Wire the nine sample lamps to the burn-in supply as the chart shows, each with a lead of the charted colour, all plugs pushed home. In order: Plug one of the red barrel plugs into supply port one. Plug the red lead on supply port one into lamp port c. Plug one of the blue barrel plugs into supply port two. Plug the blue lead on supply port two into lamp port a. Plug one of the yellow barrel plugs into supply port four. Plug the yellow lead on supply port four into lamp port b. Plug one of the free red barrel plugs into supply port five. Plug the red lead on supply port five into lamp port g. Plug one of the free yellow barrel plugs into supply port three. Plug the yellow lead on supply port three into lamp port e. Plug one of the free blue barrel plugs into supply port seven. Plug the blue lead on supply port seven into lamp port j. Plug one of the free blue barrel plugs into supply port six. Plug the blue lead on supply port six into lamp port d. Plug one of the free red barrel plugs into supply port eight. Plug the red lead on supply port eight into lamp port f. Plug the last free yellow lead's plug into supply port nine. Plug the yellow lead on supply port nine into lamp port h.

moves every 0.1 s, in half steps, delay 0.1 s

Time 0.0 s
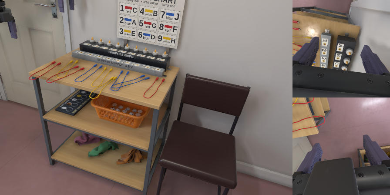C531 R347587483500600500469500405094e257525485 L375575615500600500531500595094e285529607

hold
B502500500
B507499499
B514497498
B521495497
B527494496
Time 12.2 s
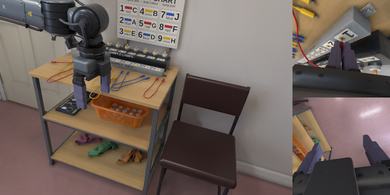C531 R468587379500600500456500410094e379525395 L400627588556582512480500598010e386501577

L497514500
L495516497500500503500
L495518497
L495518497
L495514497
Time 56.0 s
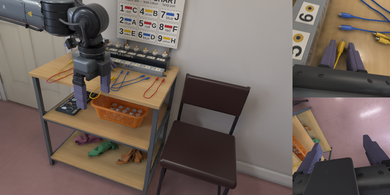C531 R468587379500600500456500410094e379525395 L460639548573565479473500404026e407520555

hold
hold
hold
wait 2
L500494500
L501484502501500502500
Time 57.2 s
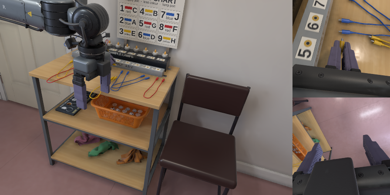C531 R468587379500600500456500410094e379525395 L459629550568571481472501404010e416506571

L474426541515508539500
L465424553519510546500
L458426563521510552500
L452430571523510555500
L448436576526510559500
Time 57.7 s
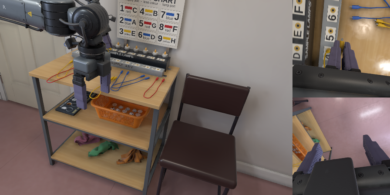C531 R468587379500600500456500410094e379525395 L451609564536593492464505407010e433470586

L448446579525510561500
L448454582525510561500
L446466583525510561500
L446480583528508562500
L448504579527508560500
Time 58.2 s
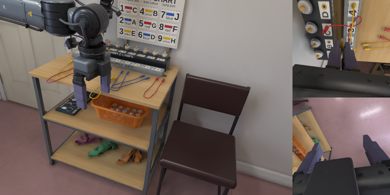C531 R468587379500600500456500410094e379525395 L436594586482597516452505413010e438453587

L453530570524508553500
L464558551518506539500
L476580531511504524500
L486582514506502511500
L494570505
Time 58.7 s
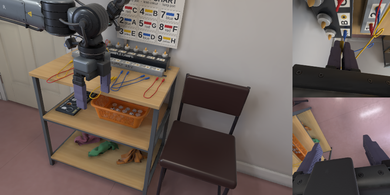C531 R468587379500600500456500410094e379525395 L425604603446577535445500416010e438482579

L500550503
L502530499
L502514499
hold
hold
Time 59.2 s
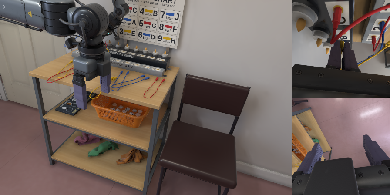C531 R468587379500600500456500410094e379525395 L425616604446576536445500417010e437494572

hold
L499508498
L499514498503500500500
L499514498
L500512500
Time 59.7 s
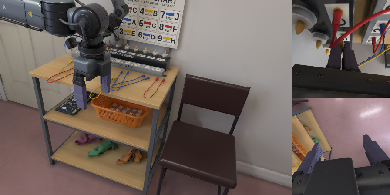C531 R468587379500600500456500410094e379525395 L425617604446576536445500417010e437496570

L501512502
L500512500
hold
hold
hold
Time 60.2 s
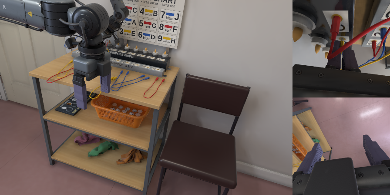C531 R468587379500600500456500410094e379525395 L424620604445575537445501417010e437499567

L502512496498500497500
L504520492495500497500
L505522491495500497500
L505522491
L502516493
hold
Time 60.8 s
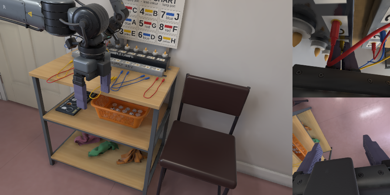C531 R468587380500600500456500410094e379525395 L425622603445575536445500416010e437502565

hold
L501508494498500497500
L499504498499500498513
L500502500
hold
